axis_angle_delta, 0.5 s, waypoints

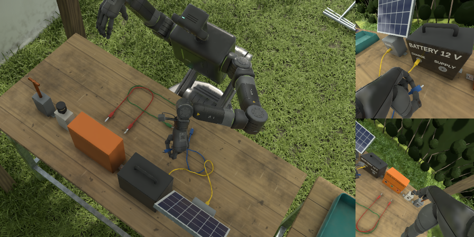R 466 -191 453, 0 0 -100, 100 0 0, 96, tips 15 -12 123, 21 106 124, 4 106 125, -13 107 122, -28 104 102. L 627 181 68, 21 -33 -92, -60 -79 14, 2, tips 19 -34 106, 18 -57 108, 7 -45 63, -10 -42 56, -22 -41 51. Base. Camera 1232 537 1527, -45 -24 -86, -56 83 6

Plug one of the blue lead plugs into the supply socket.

right position: 0.0 -0.1 0.0; rotation: 0.90 0.42 0.09 0.1
left position: 3.4 -4.0 -2.2; rotation: -0.04 0.02 1.00 31.7; gripper: 0.0; thumb: 0.2 -2.3 -1.6; index: 0.6 2.3 -1.8; middle: 0.0 0.0 0.0; ring: 0.0 -0.1 -0.1; little: 0.1 0.1 0.1
base: 0.0 0.0 0.0
